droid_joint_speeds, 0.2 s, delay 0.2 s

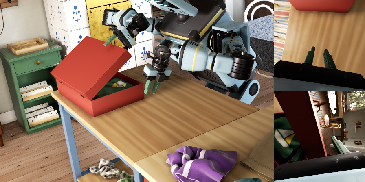R joints 144 29 -86 125 51 -97 3, 543 -80 254, 87 -1 -49, 49 0 87, 75. L joints 124 60 -75 112 96 -79 -41, 532 241 129, 24 -33 -91, -97 0 -26, 29. Torso joints 284. Base. Camera 1334 1637 791, -43 -82 -38, -86 50 -11

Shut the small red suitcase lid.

[-0.10, -0.01, -0.06, 0.12, -0.07, -0.06, 0.12, 0.29, 0.00, 0.00, 0.00, 0.00, 0.00, 0.00, 0.00, 0.74, 0.000, 0.000, 0.000, 0.00]
